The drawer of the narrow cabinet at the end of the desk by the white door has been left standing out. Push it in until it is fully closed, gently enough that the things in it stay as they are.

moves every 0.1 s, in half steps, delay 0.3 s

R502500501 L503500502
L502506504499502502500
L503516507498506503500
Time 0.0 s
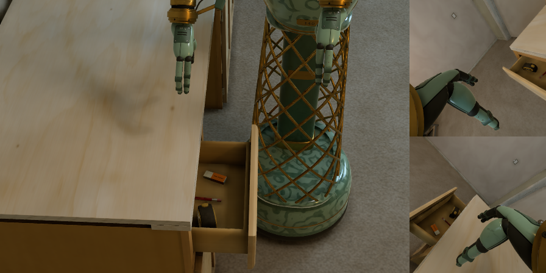C547 R486719502500600500486500401081t513490603i518589604m503590605e493628552 L555697481500600500514500599081t513510603i518411604m503411605e607631523

L504536508495514504500
L505556511492524504500
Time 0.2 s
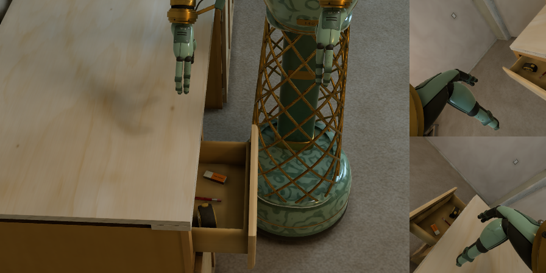C547 R486719502500600500486500401081t513490603i518589604m503590605e493628552 L555697482500600500514500599081t513510603i518411604m503411605e607631523

L504570512491528506500
L504576512493532507500
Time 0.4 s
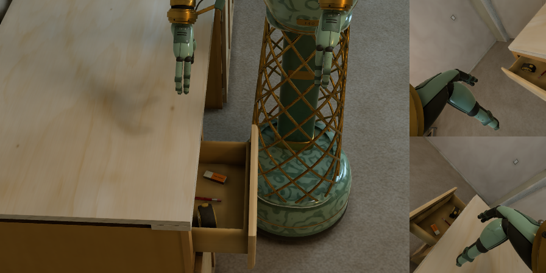C547 R486719502500600500486500401081t513490603i518589604m503590605e493628552 L555700482499600499518502598081t513510603i518411604m503411605e607631523

L504576512493534507500
L502574511491534509500
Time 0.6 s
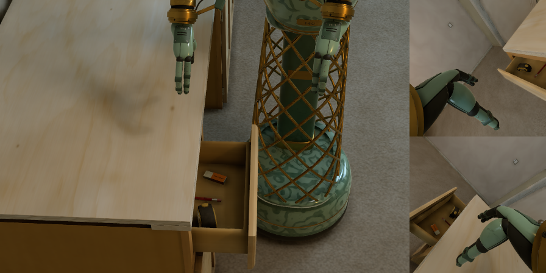C547 R486719502500600500486500401081t513490603i518589604m503590605e493628552 L555705483497600496525504597081t513510603i518411604m503411605e607632522

R503498502 L500572507490534510500
L497572505489534509500
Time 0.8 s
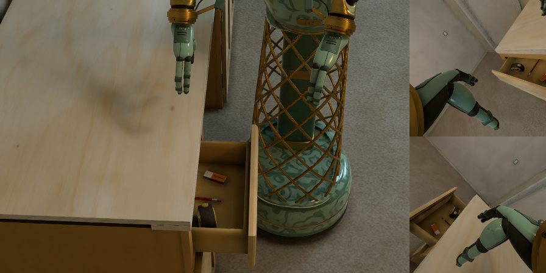C547 R486719502500600500486500401081t513490603i518589604m503590605e493628552 L555713484494600494536508593081t513510603i518411604m503410605e607635518

L497574505489534509500
L495574504489534509500e532596461
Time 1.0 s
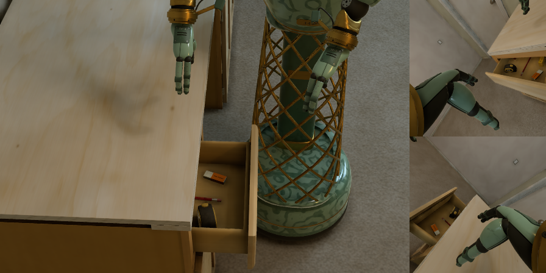C547 R486719502500600500486500401081t513490603i518589604m503590605e493628552 L555724485489599492550513585081t513510603i518411604m503410605e610642510

L493574503489534509500e531598473
L492578501490534507500e526596484
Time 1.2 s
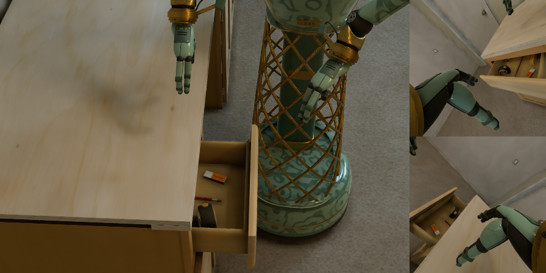C547 R486719502500600500486500401081t513490603i518589604m503590605e493628552 L554732485485598490560518578081t513510603i518411604m503410605e613651504

L489582502490534507500e519594491
L486586502490534510500
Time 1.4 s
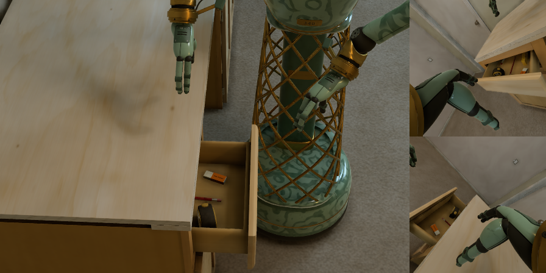C547 R486719502500600500486500401081t513490603i518589604m503590605e493628552 L553740486480597488569523568081t513510603i518411604m503410605e616662499

L480590503491534509500
L473594503490532507500
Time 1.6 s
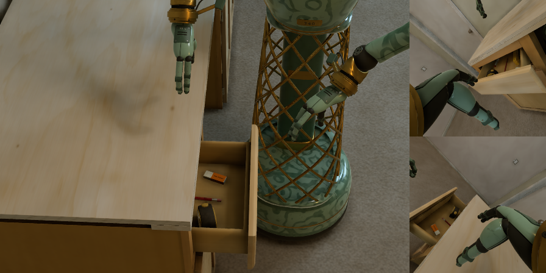C547 R486719502500600500486500401081t513490603i518589604m503590605e493628552 L552750485475596487577527558081t513510603i518411604m503410605e619673497

L468586504491524506500
L467570506495516504500
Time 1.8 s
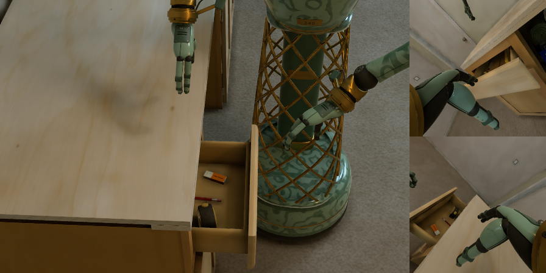C547 R486719502500600500486500401081t513490603i518589604m503590605e493628552 L550760486470595488583532546081t513510603i518411604m503410605e621684497

L468544507498510503500
L471518506
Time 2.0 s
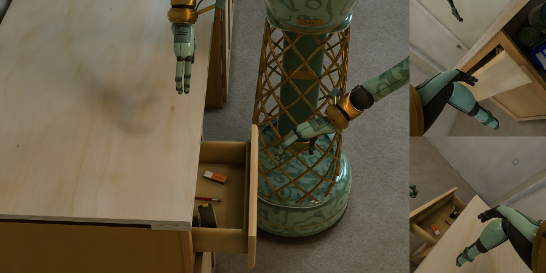C547 R486719502500600500486500401081t513490603i518589604m503590605e493628552 L547768486467594488586535537081t513510603i518411604m503410605e620696500

L473502503497502500500
L476498503
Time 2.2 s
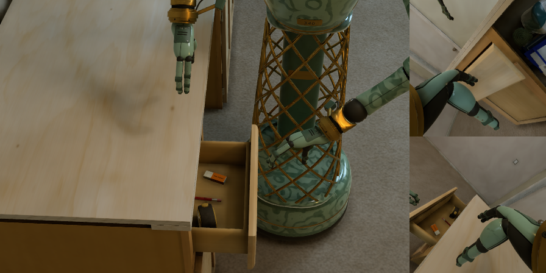C547 R486719502500600500486500401081t513490603i518589604m503590605e493628552 L543777486465593489588537530081t513510603i518411604m503410605e618706503

L478498504
L472498505
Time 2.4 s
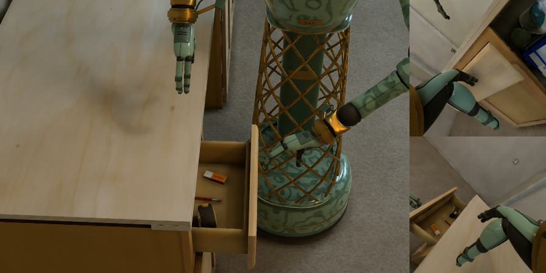C547 R486719502500600500486500401081t513490603i518589604m503590605e493628552 L539779487465593489588537529081t513510603i518411604m503410605e615709504

L462498505i501496499
L454498506
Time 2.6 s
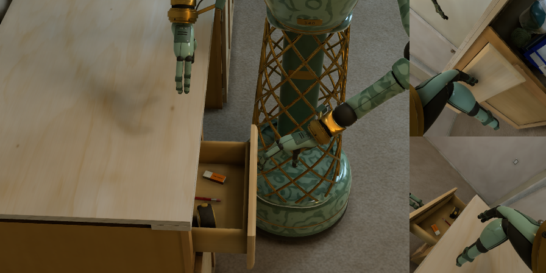C547 R486719502500600500486500401081t513490603i518589604m503590605e493628552 L537778486464593488588538529081t513510603i517414605m503410605e612709504

L448498507i502494498
L444498507
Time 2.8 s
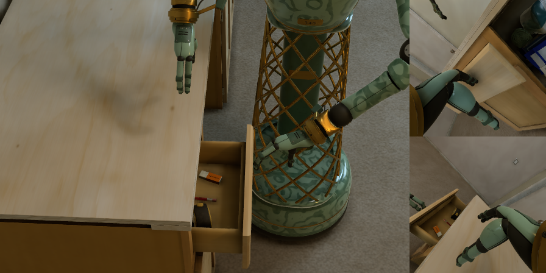C547 R486719502500600500486500401081t513490603i518589604m503590605e493628552 L535779487464593488588538529081t513510603i517414605m503410605e610709504

L444498507i502494498
L448496507i502494498
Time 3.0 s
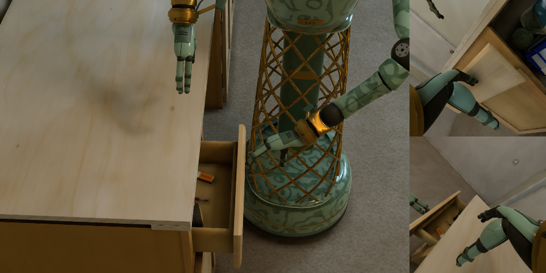C547 R486719502500600500486500401081t513490603i518589604m503590605e493628552 L530779487464593488588538529081t513510603i517414605m503410605e605709504

L457496506i502494498
L465496505i502494498
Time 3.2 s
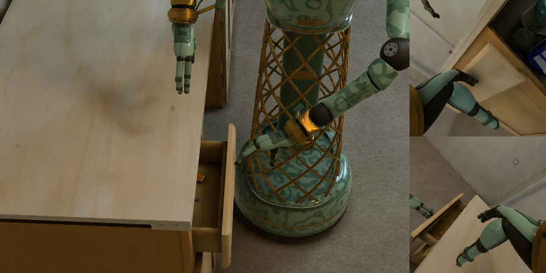C547 R486719502500600500486500401081t513490603i518589604m503590605e493628552 L524779487464593488588538529081t513510603i517413605m503410605e600710504

L474496506i501494498
L478496507i501494497
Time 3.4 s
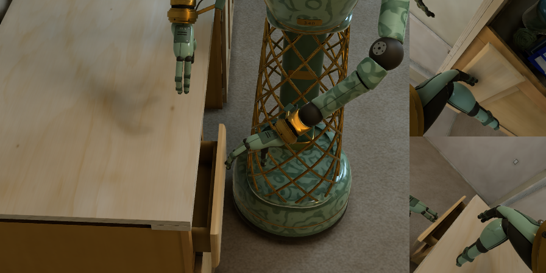C547 R486719502500600500486500401081t513490603i518589604m503590605e493628552 L517779488465593488588537529081t513510603i518413605m503410605e594710506

L479496505i501494497
L479496505
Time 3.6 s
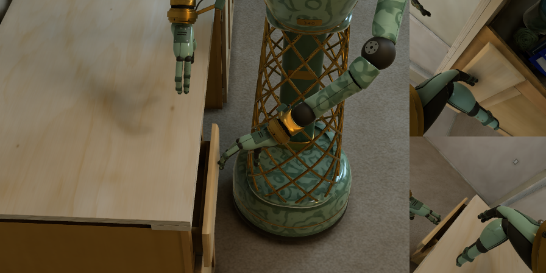C547 R486719502500600500486500401081t513490603i518589604m503590605e493628552 L514779488465593488588537529081t513510603i518412605m503410605e591711507

L482496504i501495499
L488498504i500498500
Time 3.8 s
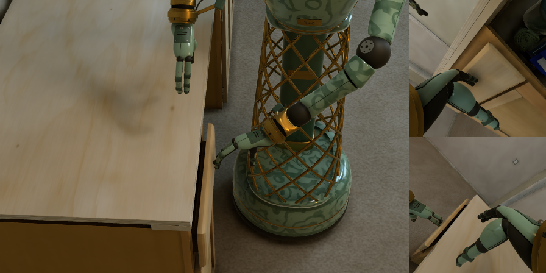C547 R486719502500600500486500401081t513490603i518589604m503590605e493628552 L511779488465593488588537529081t513510603i518411604m503410605e588712509

L492498504
Li501493497
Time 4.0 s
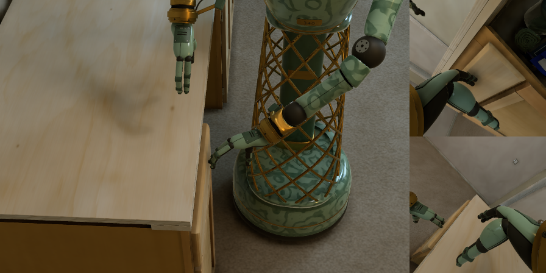C547 R486719502500600500486500401081t513490603i518589604m503590605e493628552 L509779488465593488588537529081t513510603i518410603m503410605e586712510

hold
Li502492496
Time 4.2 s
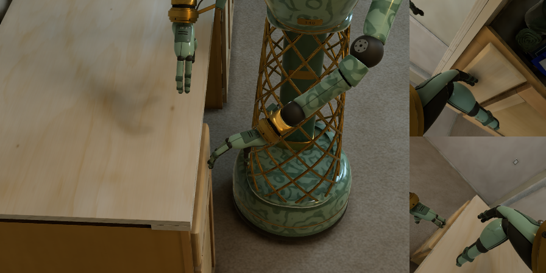C547 R486719502500600500486500401081t513490603i518589604m503590605e493628552 L508778488464592488588538529081t513510603i517413605m503410605e585713511

Li502491496
L502498504i503490495
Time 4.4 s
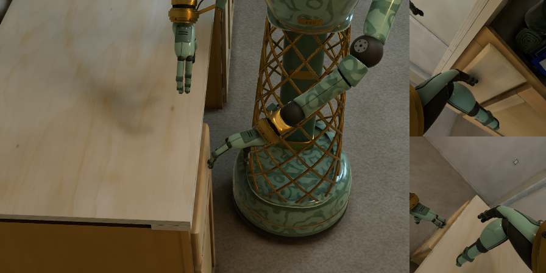C547 R486719502500600500486500401081t513490603i518589604m503590605e493628552 L508778488464592488588538529081t513510603i517414605m503410605e585713512

L510498503i503489495
L526496501
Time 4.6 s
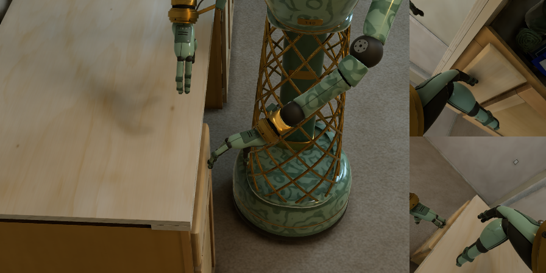C547 R486719502500600500486500401081t513490603i518589604m503590605e493628552 L508778488464592488588538529081t513510603i517414605m503410605e585713512

L546494501
L564490499i500499500
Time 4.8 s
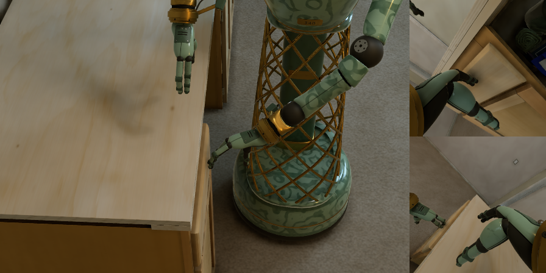C547 R486719502500600500486500401081t513490603i518589604m503590605e493628552 L508779488464593488588538529081t513510603i517413605m503410605e585713511

L574486496i499503501e566482469
L571484496
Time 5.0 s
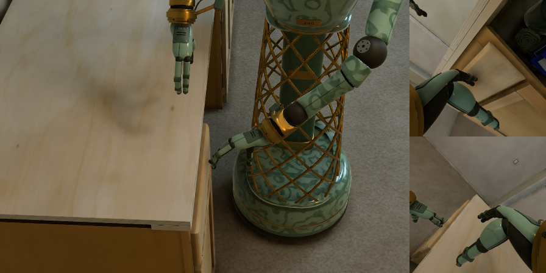C547 R485719502500600500486500401081t513490603i518589604m503590605e493628552 L511778488464593488588538529081t513510603i519408603m503410605e587712509

L563482498i499503501
R498500503 L546484501
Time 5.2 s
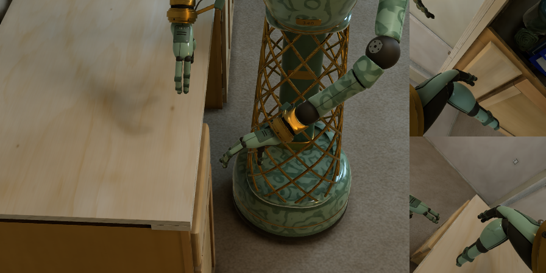C547 R486719502500600500486500401081t513490603i518589604m503590605e494628552 L519777488464593488588538529081t513510603i519407603m503410605e593709505

L529488501
L516492502
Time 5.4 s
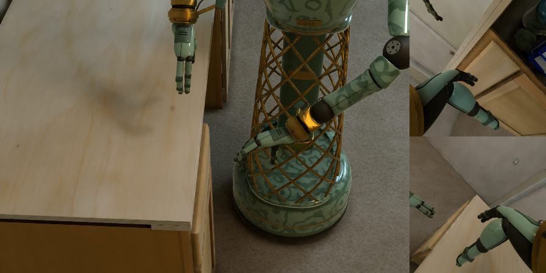C547 R486719502500600500486500401081t513490603i518589604m503590605e494628552 L526775487464593488588538529081t513510603i519410604m503410605e601707502

hold
hold
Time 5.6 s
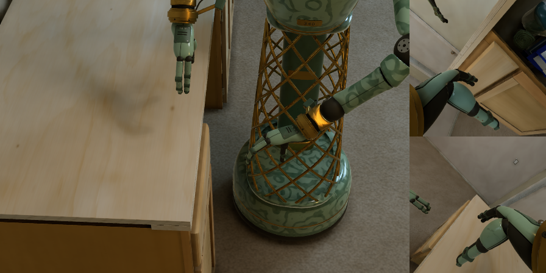C547 R486719502500600500486500401081t513490603i518589604m503590605e493628552 L531774487464593488588538529081t513510603i518411604m503410605e606705501

L502500501
hold
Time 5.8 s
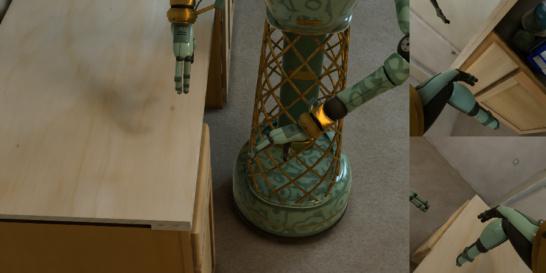C547 R486719502500600500486500401081t513490603i518589604m503590605e493628552 L532773487464593488588538529081t513510603i518411604m503410605e607704501

hold
hold
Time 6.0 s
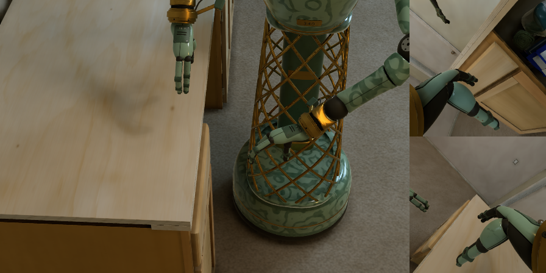C547 R486719502500600500486500401081t513490603i518589604m503590605e493628552 L532773487464593488588538529081t513510603i518411604m503410605e608704501

hold
hold
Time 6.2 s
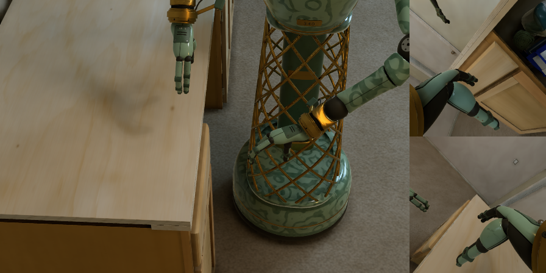C547 R486719502500600500486500401081t513490603i518589604m503590605e493628552 L532773487464593488588538529081t513510603i518411604m503410605e608704501

hold
hold
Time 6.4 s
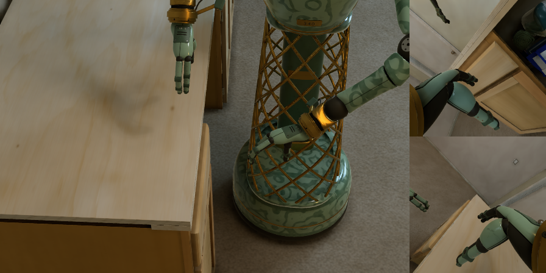C547 R486719502500600500486500401081t513490603i518589604m503590605e493628552 L532773487464593488588538529081t513510603i518411604m503410605e608704501

hold
hold
